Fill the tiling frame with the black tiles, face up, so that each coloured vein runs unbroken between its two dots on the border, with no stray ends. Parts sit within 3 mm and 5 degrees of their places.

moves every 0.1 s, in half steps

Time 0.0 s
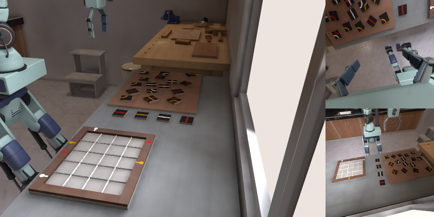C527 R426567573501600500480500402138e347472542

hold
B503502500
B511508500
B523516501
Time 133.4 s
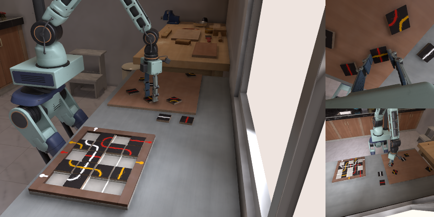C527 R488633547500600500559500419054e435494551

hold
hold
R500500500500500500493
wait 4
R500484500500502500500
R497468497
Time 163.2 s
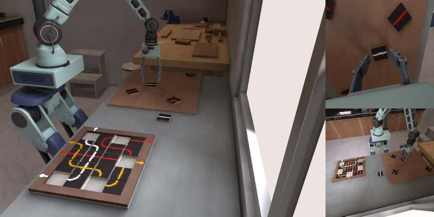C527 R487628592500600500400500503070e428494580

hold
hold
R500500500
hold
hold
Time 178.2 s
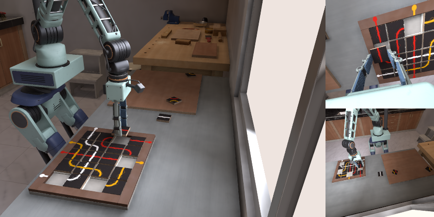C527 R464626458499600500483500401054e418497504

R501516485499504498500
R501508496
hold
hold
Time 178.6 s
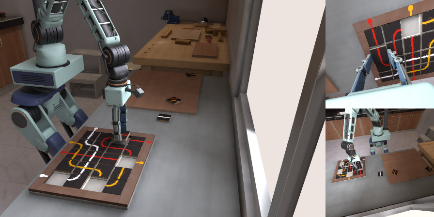C527 R464628456500600500481500402054e418499503

hold
hold
R502508499
R503516501
R503518501
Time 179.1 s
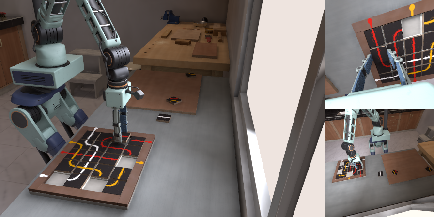C527 R464631456500600500481500402054e419500502

R500514500
hold
R500502500
hold
hold
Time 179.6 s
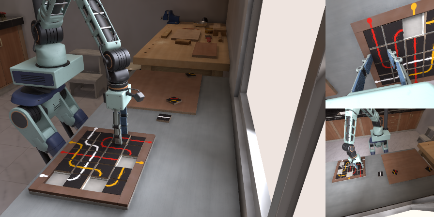C527 R465632456500600500481500402054e420501502

R500500500500500500510
hold
hold
hold
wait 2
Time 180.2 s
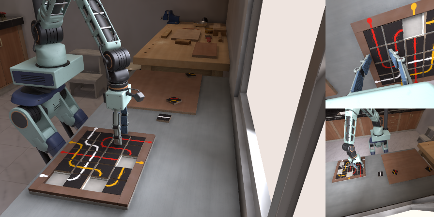C527 R465632456500600500481500402064e420501502

R500484500500500500506
R502468506
R512462530499498498500
R526470557499494496500
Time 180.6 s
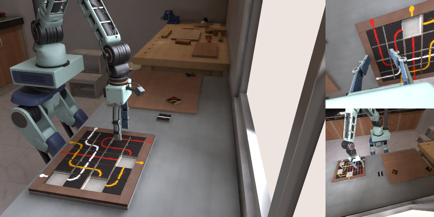C527 R465627459501600500482500402070e418497505

R536476581499494496500
R541482596501494496500
R544486599501492496500
R545490601501492496500
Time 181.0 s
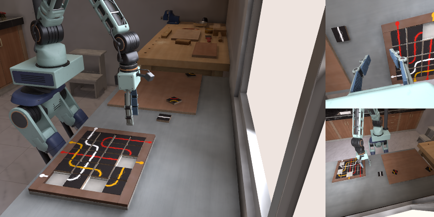C527 R474622478504600499487500401070e419491515

R545492601500494494500
R546492603500494494500
R545494601501492496500
R545496601501492496500
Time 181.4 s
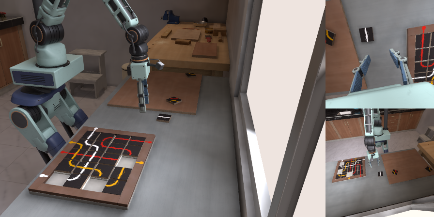C527 R485621501508600499492500400070e422488525

R544496599500494494500
R543496601500494494500
R543498601500492494500
R545498601501492496500
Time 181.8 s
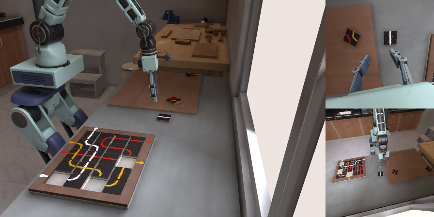C527 R494620522513599499497499400070e425487535

R546498603501492496500
R545500601502492493500
R545500601502494493500
R545500601500494494500
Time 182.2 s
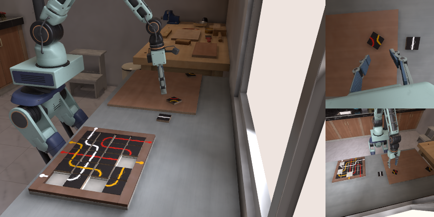C527 R504620545517599500503500400070e429489545

R546500603500492494500
R545500601502492493500
R548500602502492493500
R546502603502494493500
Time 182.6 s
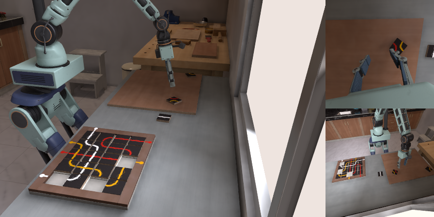C527 R515620567521598501508500400070e434493556

R546504603502494493500
R544504599500492494500
R545504601500492494500
R546504603502492493500
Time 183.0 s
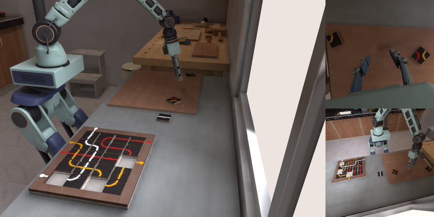C527 R525621589525597503513499401070e439500567

R545506601502492493500
R545508601502494493500
R546510603502494495500
R545510601502492495500
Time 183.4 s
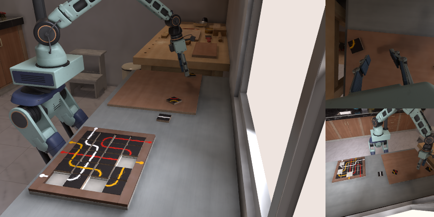C527 R535622611528596505518500402070e445511578

R543512595502492493500
R540514592504492492500
R533518578504494492500
R526518557502496493500
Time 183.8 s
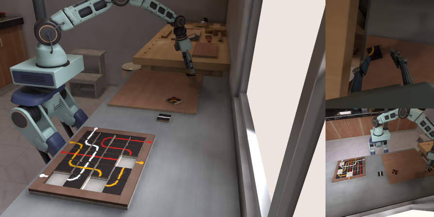C527 R543626630531595508523500403070e449526588

R516516535501496496500
R510514518
R504508507
hold
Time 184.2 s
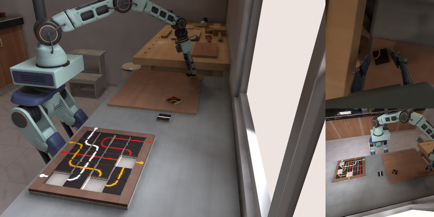C527 R546629635533594508525500403070e450532591

hold
hold
hold
R499512498
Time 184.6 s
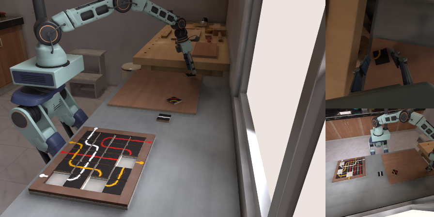C527 R546629635533594508525500403070e450531591

R499522496
R499522496
R499512498
hold
